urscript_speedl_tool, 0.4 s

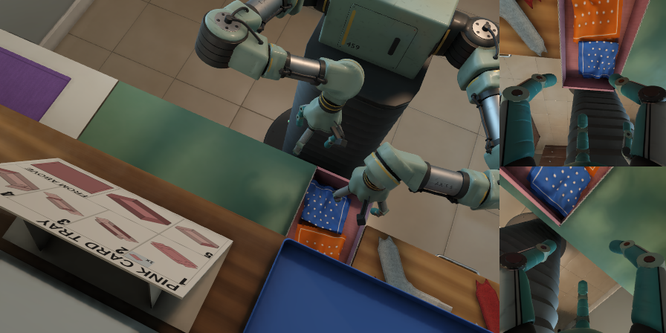R 186 995 502, -18 97 -13, -97 -16 17, 90, tips 0 -53 147, 46 27 146, -46 27 147. L 302 987 345, 3 99 10, -98 5 -17, 89, tips 0 53 147, 45 -26 147, -45 -26 147. Base. Camera 1191, 3 92 39, 100 -3 0

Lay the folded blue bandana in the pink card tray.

speedl(in_tool([-0.061, 0.158, -0.013, 0.06, -0.07, 0.29]), a=5) # right
rq_move(93) # right
set_thumb([0.000, 0.000, 0.000]) # right
set_index([0.000, 0.000, 0.000]) # right
set_middle([0.000, 0.000, 0.000]) # right
speedl(in_tool([-0.023, -0.151, -0.015, -0.04, 0.04, -0.13]), a=5) # left
rq_move(95) # left
set_thumb([0.000, 0.000, 0.000]) # left
set_index([0.000, 0.000, 0.000]) # left
set_middle([0.000, 0.000, 0.000]) # left
set_base([0.000, 0.000, 0.000])
